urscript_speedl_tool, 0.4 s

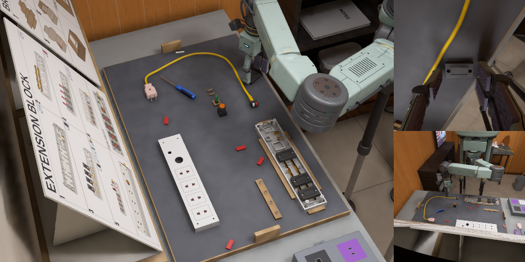R 133 1073 1126, 0 100 0, 66 0 75, 51. Base. Camera 1124, -2 76 65, 100 2 0

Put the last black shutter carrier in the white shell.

speedl(in_tool([0.001, 0.000, 0.016, 0.00, 0.00, 0.00]), a=5)
rq_move(146)
set_base([0.000, 0.000, 0.000])
